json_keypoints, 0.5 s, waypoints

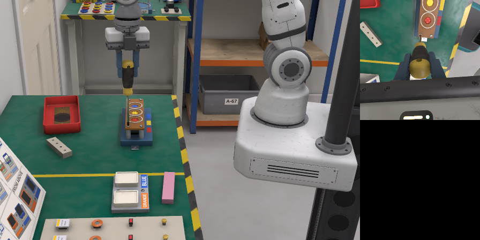R 484 85 226, 1 0 -100, -90 -44 -1, 31. Base. Camera 135 1241 691, 15 -88 -45, -98 -19 4
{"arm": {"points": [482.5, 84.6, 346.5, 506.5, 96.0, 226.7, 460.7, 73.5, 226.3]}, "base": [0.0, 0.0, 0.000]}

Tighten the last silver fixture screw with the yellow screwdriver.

{"arm": {"points": [485.5, 83.1, 343.2, 496.0, 79.2, 223.3, 477.4, 87.9, 223.2]}}
